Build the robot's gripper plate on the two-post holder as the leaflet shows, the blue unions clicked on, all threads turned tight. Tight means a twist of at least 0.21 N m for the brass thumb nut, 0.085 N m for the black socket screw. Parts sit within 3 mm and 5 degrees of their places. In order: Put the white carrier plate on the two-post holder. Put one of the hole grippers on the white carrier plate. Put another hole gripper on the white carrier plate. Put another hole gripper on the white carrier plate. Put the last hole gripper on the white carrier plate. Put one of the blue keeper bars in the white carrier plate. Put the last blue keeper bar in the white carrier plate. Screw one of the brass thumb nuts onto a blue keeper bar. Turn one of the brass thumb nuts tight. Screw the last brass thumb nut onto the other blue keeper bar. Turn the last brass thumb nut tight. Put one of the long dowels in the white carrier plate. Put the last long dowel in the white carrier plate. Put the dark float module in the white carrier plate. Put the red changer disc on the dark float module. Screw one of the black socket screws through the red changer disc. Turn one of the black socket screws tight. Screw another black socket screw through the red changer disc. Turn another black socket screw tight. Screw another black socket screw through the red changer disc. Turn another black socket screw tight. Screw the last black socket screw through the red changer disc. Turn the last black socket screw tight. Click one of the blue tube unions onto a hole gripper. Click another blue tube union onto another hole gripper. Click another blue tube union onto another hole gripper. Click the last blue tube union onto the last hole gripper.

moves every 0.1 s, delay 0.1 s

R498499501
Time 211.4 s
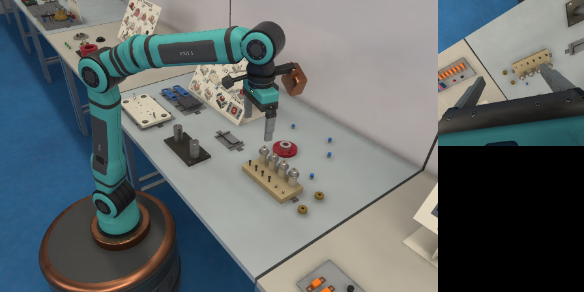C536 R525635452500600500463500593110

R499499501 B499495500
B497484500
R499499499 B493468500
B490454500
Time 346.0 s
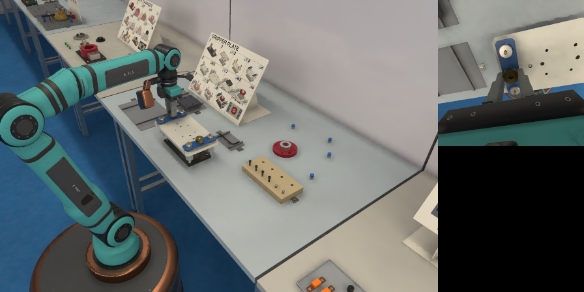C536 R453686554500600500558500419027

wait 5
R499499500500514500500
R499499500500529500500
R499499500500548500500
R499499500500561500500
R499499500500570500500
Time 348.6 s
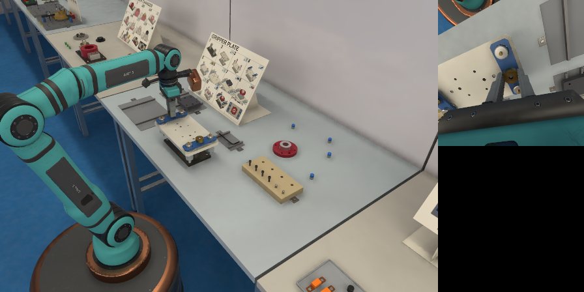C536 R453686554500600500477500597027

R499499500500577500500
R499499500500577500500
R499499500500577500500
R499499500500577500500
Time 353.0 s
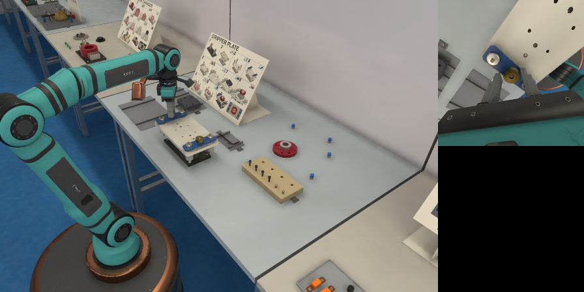C536 R453686554500600500513500401029

R499499500500507500500
R499499500500539500500
R499499500500560500495
R499499500500571500500
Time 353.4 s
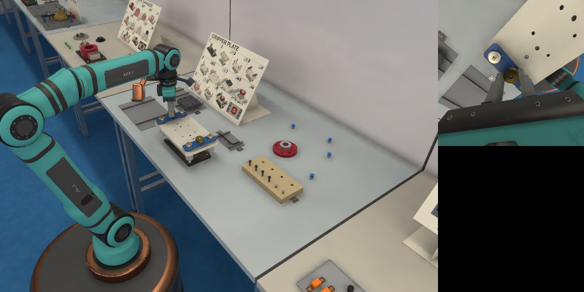C536 R453686554500600500501500400029

R499499500500576500500
R499499500501578500500
R499499500501579500500
R499499500501579500500
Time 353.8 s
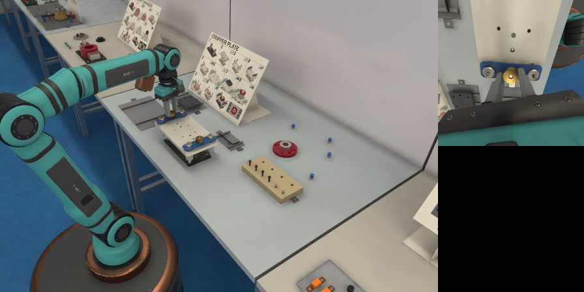C536 R453686554500600500422500437029

R499499500501579500500
R499499500501578500500
R499499500500578500500
R499499500500579500500
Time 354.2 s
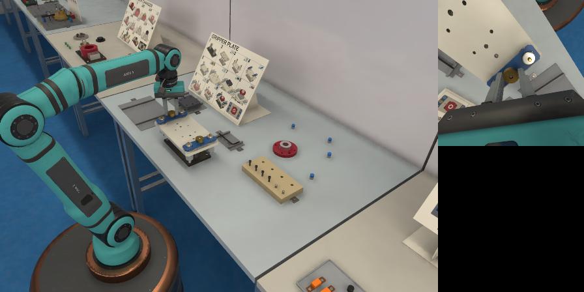C536 R453686554500600500401500515029

R499499500500579499500
R499499500500579499500
R499499500500579499500
R499499500500579499500
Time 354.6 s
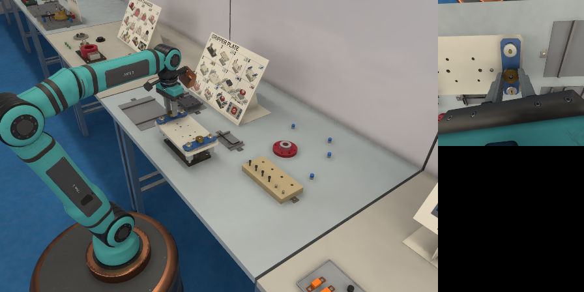C536 R453686554500600500444500583029

R499499500500579499500
R499499500500579500500
R499499500500579500500
R499499500500579500500
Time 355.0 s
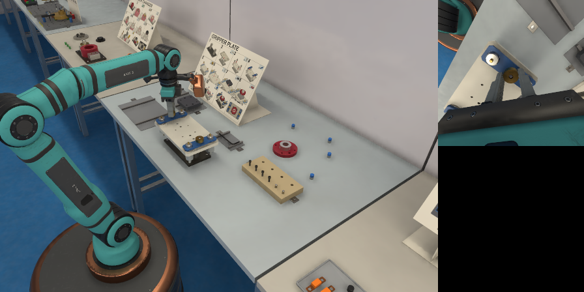C536 R453686554500600500524500597029

R499499500500579500500
R499499500500578500500
R499499500500579500500
R499499500500579500500
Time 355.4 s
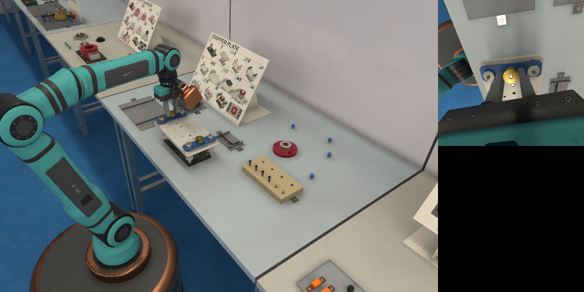C536 R453686554500600500588500548029

R499499500500577500500
R499499500500569500500
R499499500500558500500
R499499500500539500500
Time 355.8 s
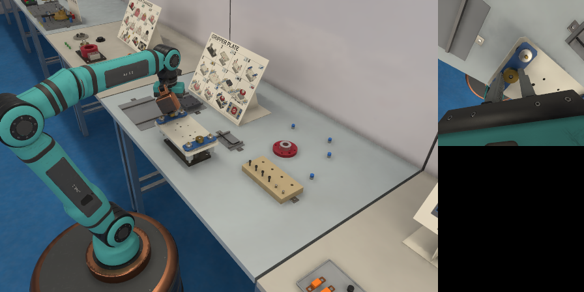C536 R453686554501600500597499474029

R499499500500522500500
hold
hold
hold
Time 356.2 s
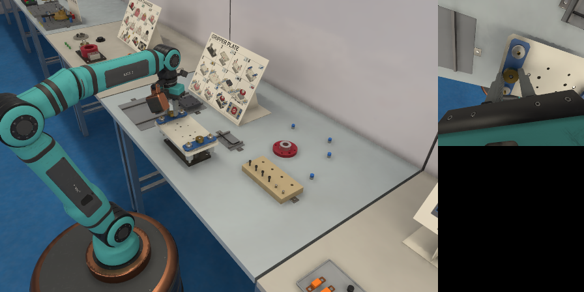C536 R453686554500600500590500456029

hold
R499499500500487500510
R499499500500471500509
R499499500500451500500
R499499500500437500500
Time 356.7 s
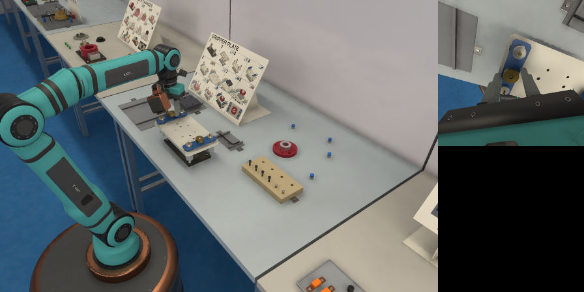C536 R453686554500600500596500471038

R499499500500428500500
R499499500500424500500
R499499499500422500500
R499499499500421500500
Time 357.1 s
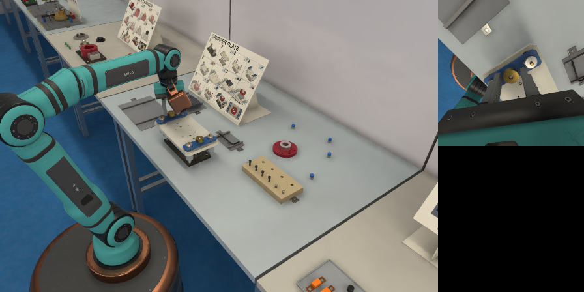C536 R453686554500600500594500533038

R499499499500421500500
R499499500500421500500
R499499500500421500500
R499499500501421500500
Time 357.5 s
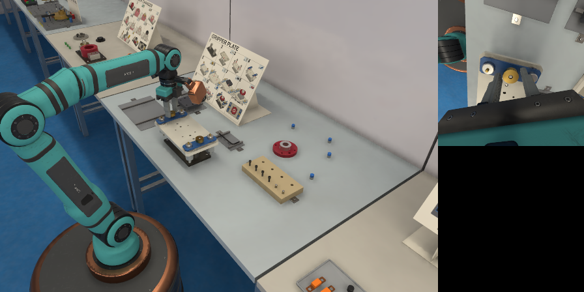C536 R453686554500600499529501596038

R499499499501421500500
R499499499501421500500
R499499499501421500500
R499499499500421500500
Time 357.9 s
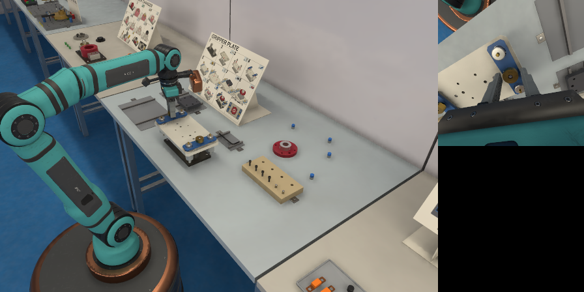C536 R453686554500600500448500586038

R499499499500422500500
R499499499500422500500
R499498500500421500500
R499498500500421500500
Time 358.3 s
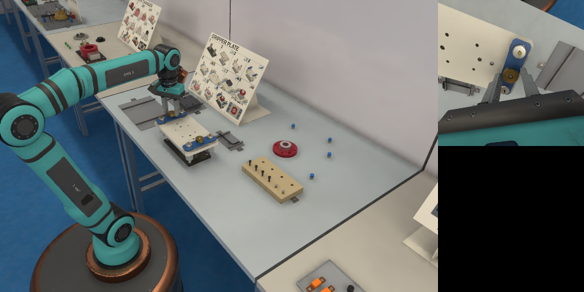C536 R452686554500600500402500520038

R499499500500421500500
R500499500500421501500
R500499499500421501500
R500499499500421500500
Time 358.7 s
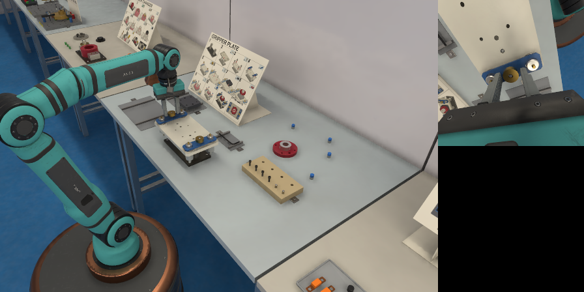C536 R452686554500600500420500441038

R499499499500422500500
R499499500500423500500
R499499500499431500500
R499499500499444500487
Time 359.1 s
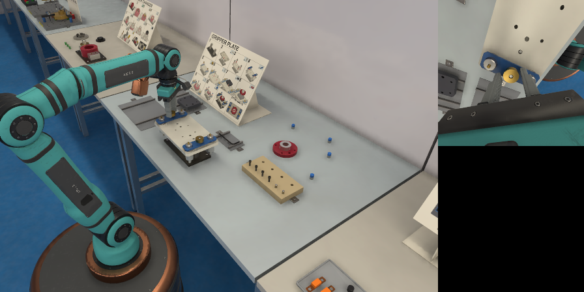C536 R453686554500600501489501401038

R499499500499475500500
R499499500500507500500
R499499500500539500500
R499499500500560500500
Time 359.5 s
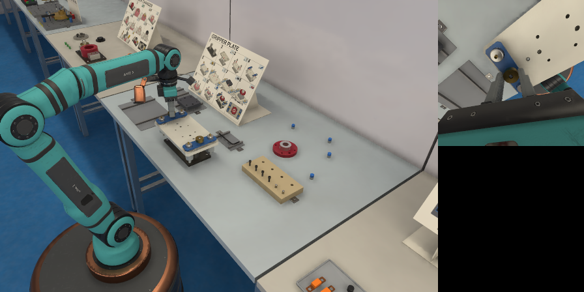C536 R453686554500600500515500401029

R499499500500572500494
R499499500500577500500
R499499500501578500500
R499499500501578500500
